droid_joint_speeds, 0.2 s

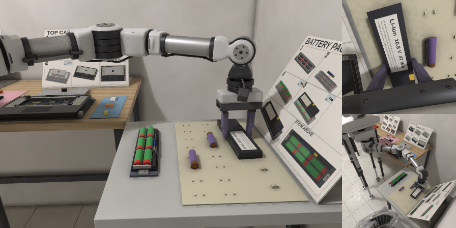R joints -42 93 97 59 83 86 66, 886 146 21, 0 -1 -100, -99 -13 0, 57. Torso joints 619. Camera 739 -548 340, -5 93 -35, 100 4 -2

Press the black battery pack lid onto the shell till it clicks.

[-0.01, 0.04, -0.02, 0.01, -0.02, 0.04, -0.01, 0.60, 0.000]
